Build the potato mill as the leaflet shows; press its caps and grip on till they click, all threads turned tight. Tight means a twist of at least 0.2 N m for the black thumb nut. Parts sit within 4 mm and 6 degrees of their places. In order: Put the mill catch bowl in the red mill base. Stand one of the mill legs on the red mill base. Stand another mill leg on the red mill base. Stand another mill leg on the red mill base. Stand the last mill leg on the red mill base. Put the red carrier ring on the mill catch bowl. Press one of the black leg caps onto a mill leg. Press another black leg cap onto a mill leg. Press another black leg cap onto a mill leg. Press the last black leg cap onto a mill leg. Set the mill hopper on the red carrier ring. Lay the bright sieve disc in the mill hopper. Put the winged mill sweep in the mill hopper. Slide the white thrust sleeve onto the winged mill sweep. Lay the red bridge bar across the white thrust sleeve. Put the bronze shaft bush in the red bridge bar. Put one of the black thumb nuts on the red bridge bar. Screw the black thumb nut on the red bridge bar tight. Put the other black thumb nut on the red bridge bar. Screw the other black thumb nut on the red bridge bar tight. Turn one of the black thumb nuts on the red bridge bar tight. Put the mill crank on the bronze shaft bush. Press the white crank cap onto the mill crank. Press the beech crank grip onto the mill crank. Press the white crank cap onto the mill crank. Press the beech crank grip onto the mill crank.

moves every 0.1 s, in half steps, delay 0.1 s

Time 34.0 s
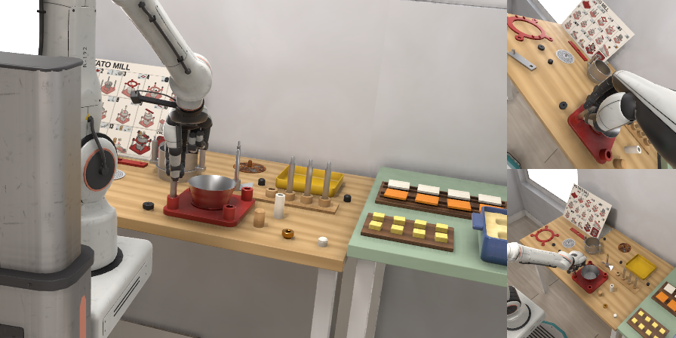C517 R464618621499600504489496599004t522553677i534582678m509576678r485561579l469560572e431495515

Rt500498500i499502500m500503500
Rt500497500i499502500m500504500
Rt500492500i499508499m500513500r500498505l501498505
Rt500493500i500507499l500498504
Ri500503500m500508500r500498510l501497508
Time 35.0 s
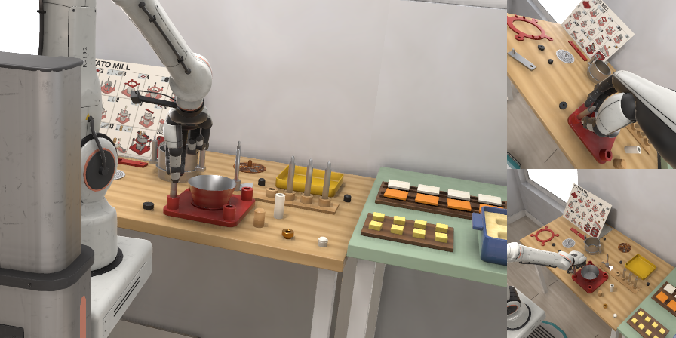C517 R464618621499600504489496599025t522544677i534589678m509590678r486558591l469556582e431495515

Rr500499502l500500502
R500484500t500498500i500502500m500501500
R500458500l501499501
R510436503m500501500l501499501
R524428511
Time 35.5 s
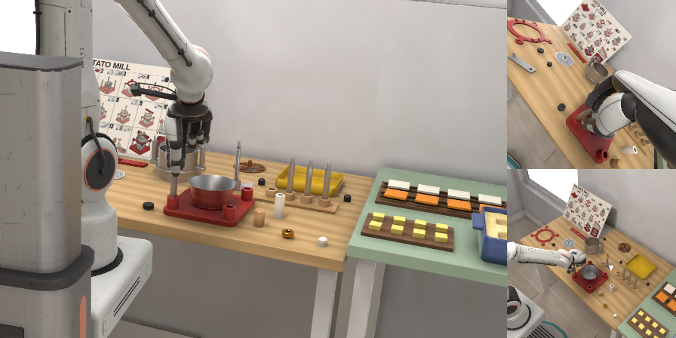C517 R465612622499600505489495599028t521542677i534591678m509591678r486557594l470556584e430495512

R547442523
R573468538
R590488545497500501500
R593496546
R595498547498500499500
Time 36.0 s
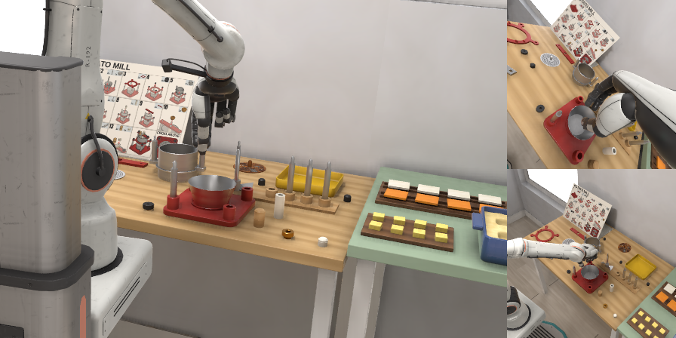C517 R482602630499600503489497599028t521542677i534591678m509591678r486557594l470555585e434495519

R593502546
R593502546499500497500
R591504545
R591504545
R591506545501502498500
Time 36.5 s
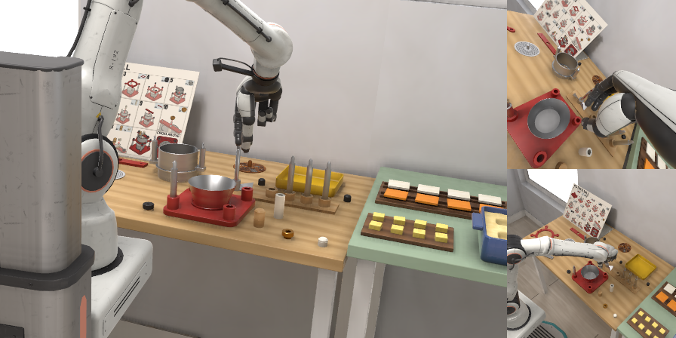C517 R507602643499600501489499599028t521542677i534591678m509591678r486557594l470555585e451500537

R590506545
R588508544
R579508539500500496500
R567508532
R548508524
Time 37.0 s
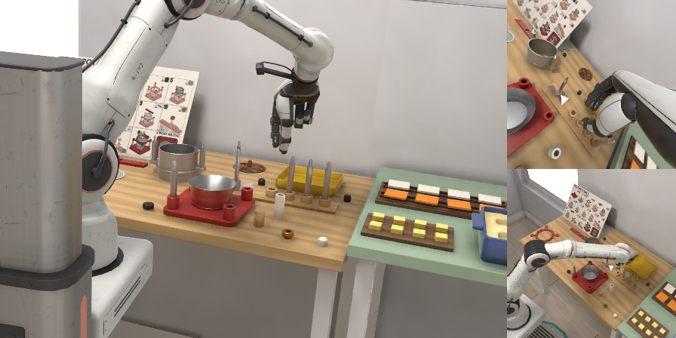C517 R530605655500600499489501599028t521542677i534591678m509591678r486557594l470555585e468511552

R532508517
R518506510
R505502503
hold
hold
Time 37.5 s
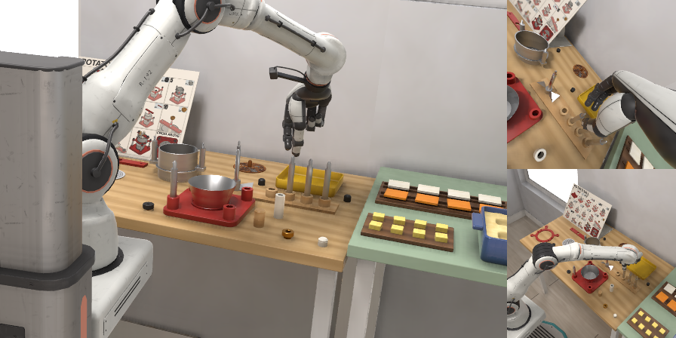C517 R537607658500600500489500599028t521542677i534591678m509591678r486557594l470555585e474517556

R498498499500500500500
hold
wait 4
R496496498
hold
hold
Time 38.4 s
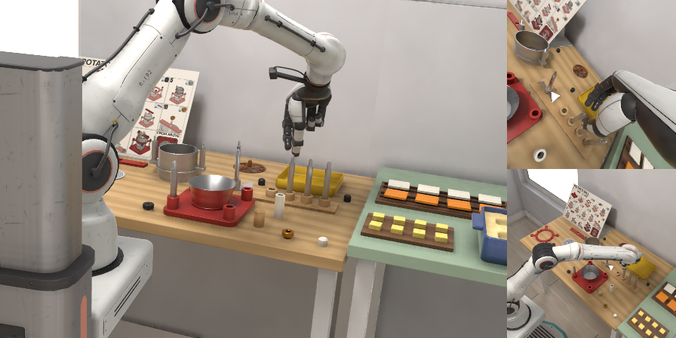C517 R537607658500600500489500599028t521542677i534591678m509591678r486557594l470555585e474517556

R497498496
hold
hold
R498506499
R498516499
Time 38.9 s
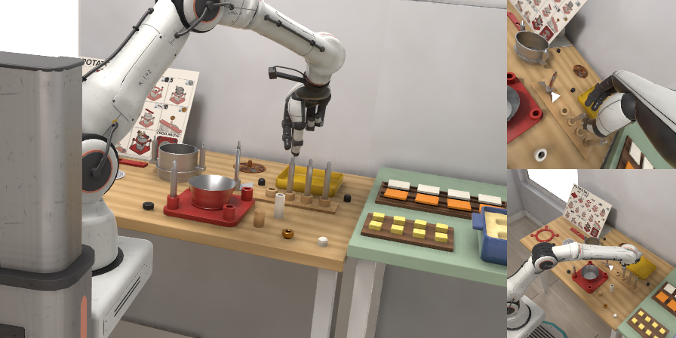C517 R537607658501600500489500599028t521542677i534591678m509591678r486557594l470555585e474517556

R496524498
R496526498
R499526497
R499528497
R499526497
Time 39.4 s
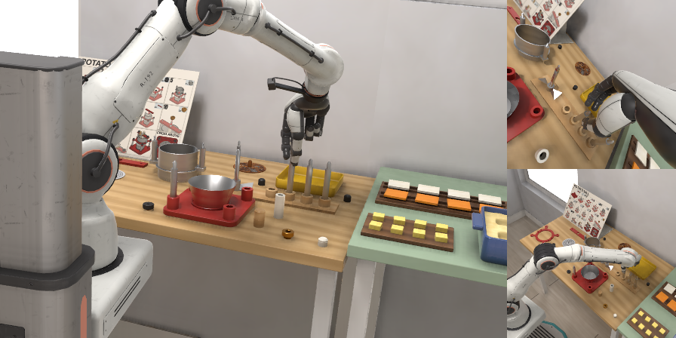C517 R537614658500600500489500599028t521542677i534591678m509591678r486557594l470555585e475518557

R498522499
R498518499
R496512498
R499506497
R499500497
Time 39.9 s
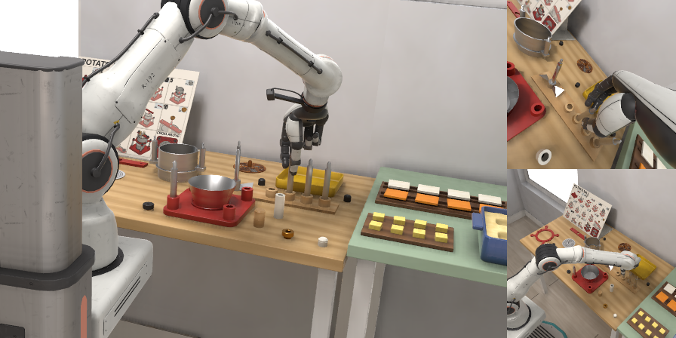C517 R537620658500600500489500599028t521542677i534591678m509591678r486557594l470555585e476520558

hold
hold
Rt500506500i500496500m500496500
hold
Rt500506500i500496500m500496500
Rt500505500i500496500m500495500
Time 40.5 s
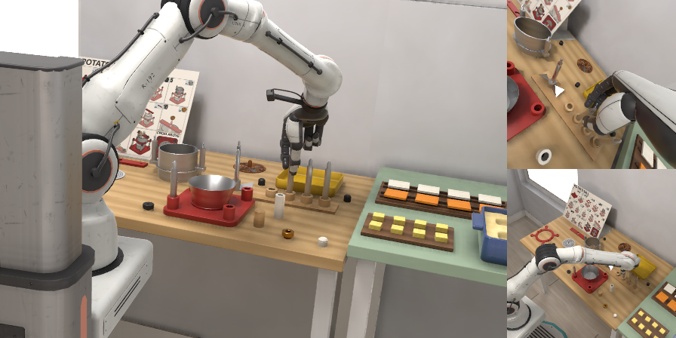C517 R537620658500600500489500599019t522547677i534587678m509587678r486557594l470555585e476520558

Rt500505500i500496500
Rt500505500i500495500m500495500
Rt500505500i500495500m500495500
Rt499500500i500495500m500499500
Ri500497500m500501500
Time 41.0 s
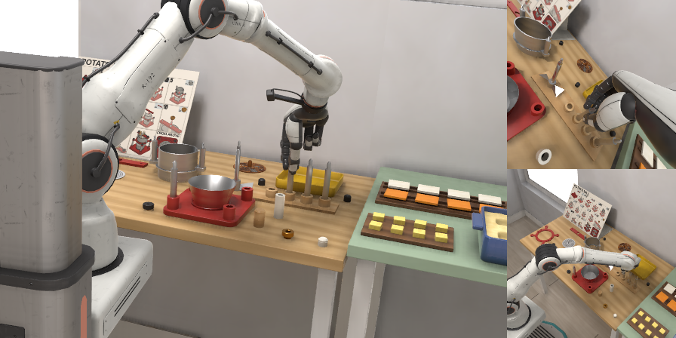C517 R537620658500600500489500599008t522552677i534581678m509581678r486557594l470555585e476520558

R498498499t500506498i499499499m500498499r500500499l500500499
Rt501512497i499498499m500495498r500500496l501500496
hold
Rt501509497i499497499r500500496l501501496
Ri499496498r500500496l501501496
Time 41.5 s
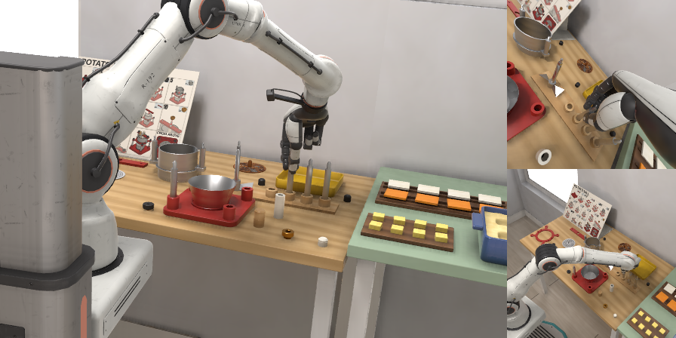C517 R537620658500600500489500599006t522554677i534581678m509582678r486557590l470556581e476520558

Rr500501496
Rm499494498r500501496l500501497
Rr500501496l500501497
R498482499
R498456499m500496498r500501496l500501497
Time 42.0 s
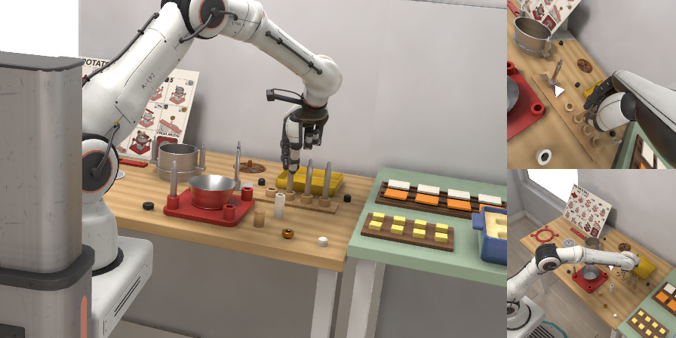C517 R537620658500600500489500599005t522554676i533581678m508581678r486557584l470558576e476520558

R479440497
R445442497
R415456497500500500500r499502499l500501499
R402466496t501510498i499495499m500495498r499502499
R398476494502500501500t501511497m500494498r499502499
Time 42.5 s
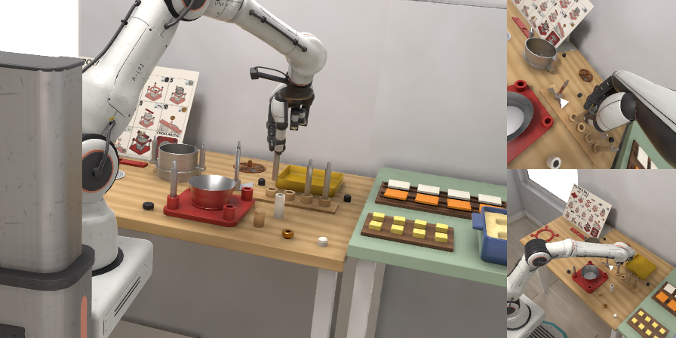C517 R524607658501600501489499599005t522554676i534581678m508581678r486559580l469559573e467512554

R395480495i499494498m500494497r500502499
R395486495
R395490495
R395492495
R400496495502500501500
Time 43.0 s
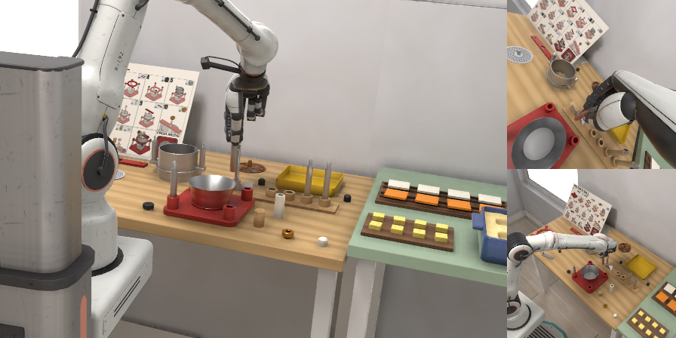C517 R493603657501600502489499599005t522555677i534581678m509580677r486561580l469559572e449501543

R409504496
R423510494
R445516497
R467520498
R483516498
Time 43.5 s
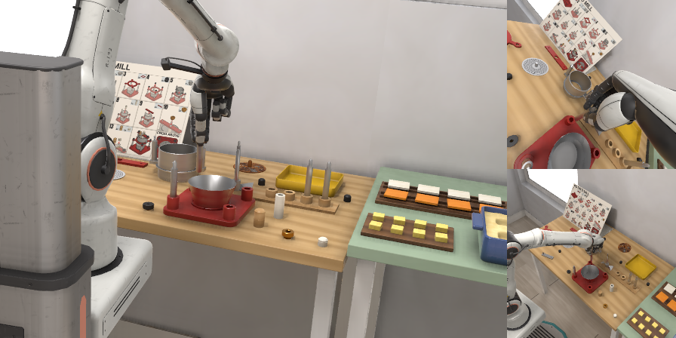C517 R475606656501600502490498599005t522555677i534581678m509580677r486561580l469559572e443499538

Rt500507498i499496499m500496499
hold
hold
hold
hold
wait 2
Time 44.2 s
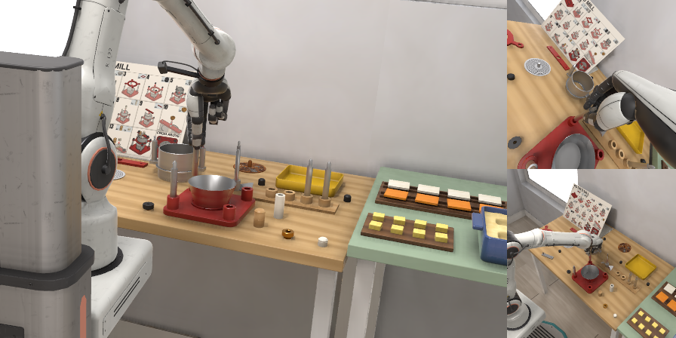C517 R474608656500600502489498599005t522554677i534581678m509581678r486561580l469559572e443499539

hold
R499500497
R500502496
R500506496501500498500
R500508496
R500508496
R501508498
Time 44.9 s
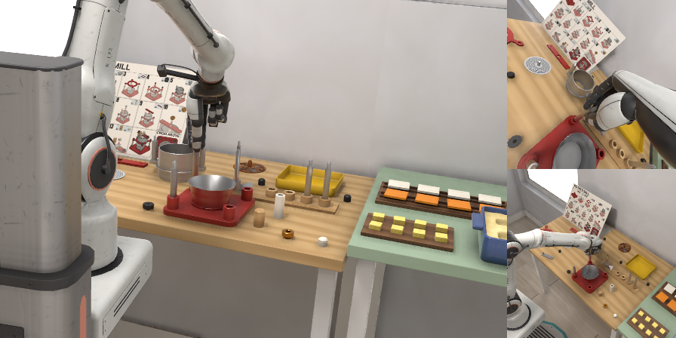C517 R474610656501600503489498599005t522554677i534581678m509581678r486561580l469559572e443499539

R501508498
R499508497
R499508497
R499508497
R499508497
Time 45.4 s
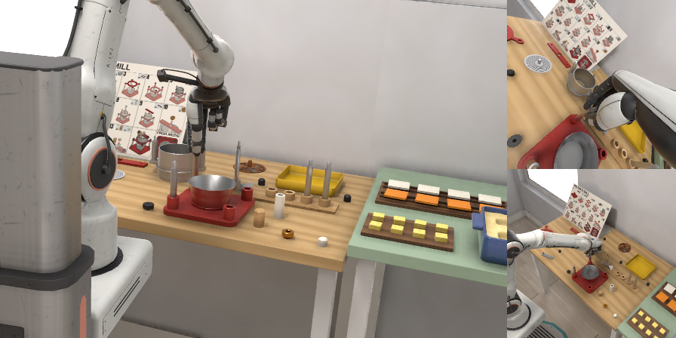C517 R474612656501600503489498599005t522554677i534581678m509581678r486561580l469559572e443499540

R501510498
R501510498
R499510497
R498508499
R498508499
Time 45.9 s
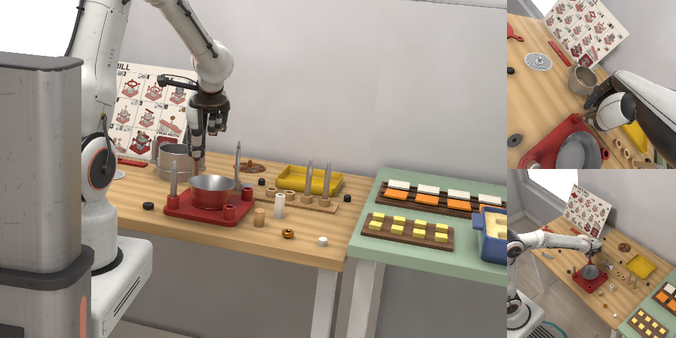C517 R474615656501600503489498599005t522554677i534581678m509581678r486561580l469559572e444500541

R501508498
R501508498
R499506497
R499504497
hold
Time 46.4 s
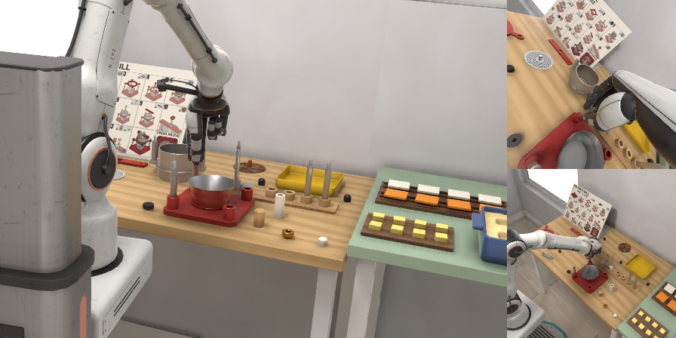C517 R474618656501600503489498599005t522554677i534581678m509581678r486561580l469559572e444500542

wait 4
R501498498
hold
hold
hold
Rt500503499i499498499m500498499
Rt501500500i500499500m500499500
Rt500499500i500501500m500501500
Rt500499500i500502500m500502500
Rt500498500i500503500m500503500
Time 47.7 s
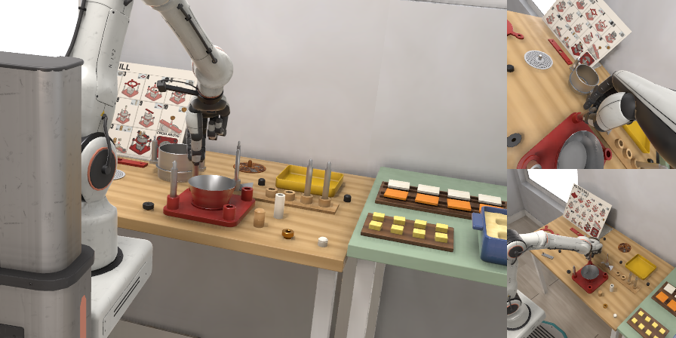C517 R474618656501600503489497599008t522553677i534582678m509581678r486561580l469559572e445500542

Rt500497500i500503500m500503500
Rt499491500i500508500m500508500r500497504l501498503
Rt499493500i500505500m500506500r500495505l501497505
Rr500498508l501497508
Rr500499505
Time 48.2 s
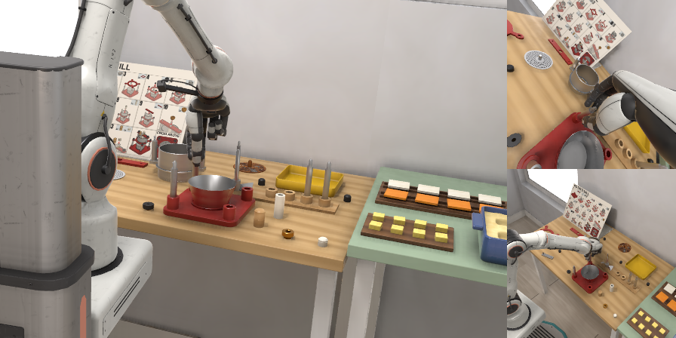C517 R474618656501600503489497599024t521545677i534589678m509590678r486557584l469557576e445500542

Rr500500504l500500504
Rm500499500r500500503l500500503
Rr500500503
Rr500500503l501500502
Rr500500503l501500502
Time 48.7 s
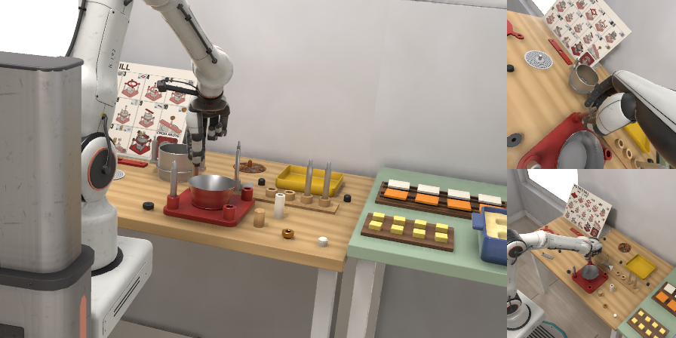C517 R474618656501600503489497599024t521544677i534589678m509589678r486557591l469556583e445500542

R501484498t500498500i500502500m500502500
R501456498
R510434499
R530428498
R558442498
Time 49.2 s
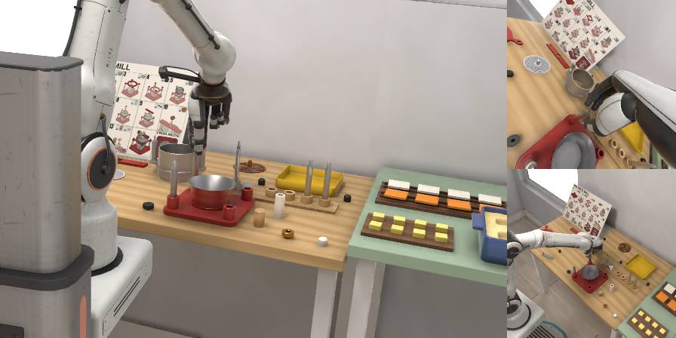C517 R476608656501600503489497599027t521542677i534591678m509591678r486557593l470556585e443499539

R589466496
R605488496
R608498498
R608500498497500501500
R608502498
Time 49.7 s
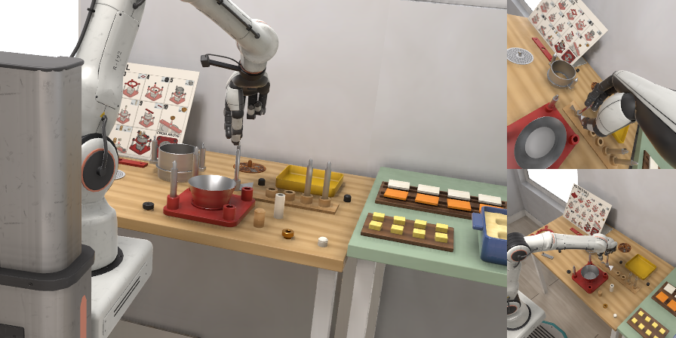C517 R501602655500600502489498599028t521542677i534591678m509591678r486557593l470556585e451501543

R609504496
R608506495
R607506497
R602508497498500499500
R593510496
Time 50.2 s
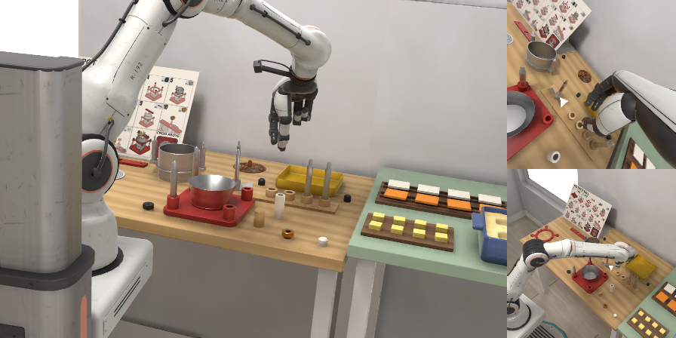C517 R530603655500600501489499599028t521542677i534591678m509591678r486557593l470556585e467511551

R579510498
R558510498
R538510498
R522508498
hold
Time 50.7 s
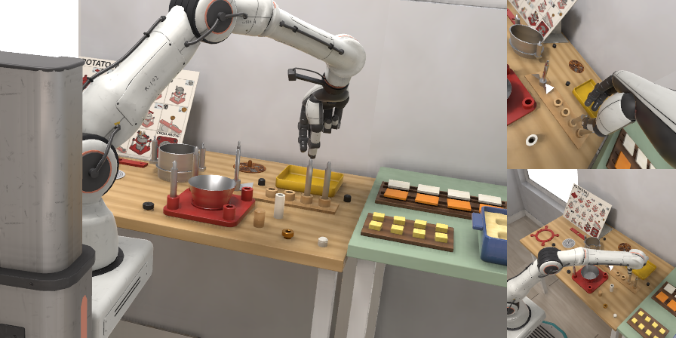C517 R548607655500600500489500599028t521542677i534591678m509591678r486557593l470556585e480521557

hold
hold
hold
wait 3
R496496498
hold
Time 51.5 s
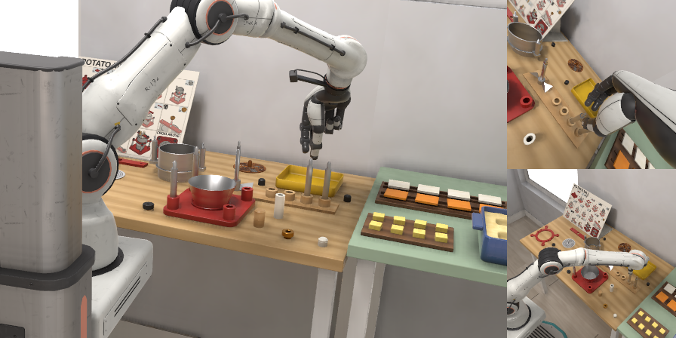C517 R548607655500600500489500599028t521542677i534591678m509591678r486557593l470556585e480522557

hold
hold
R496506498
R496516498
R496522498
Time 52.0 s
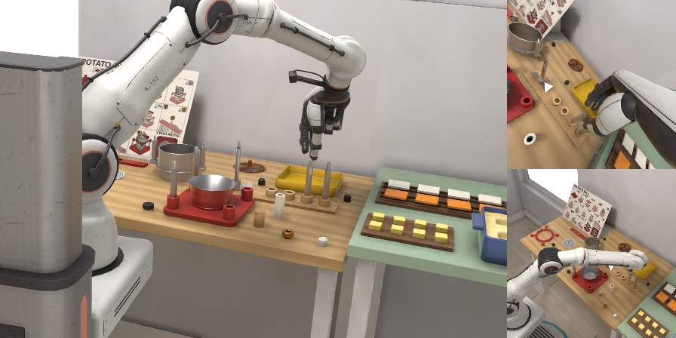C517 R548608655500600500489500599028t521542677i534591678m509591678r486557593l470556585e480522557

R499524497
R499526497
R499530497
R496526498
R498522499
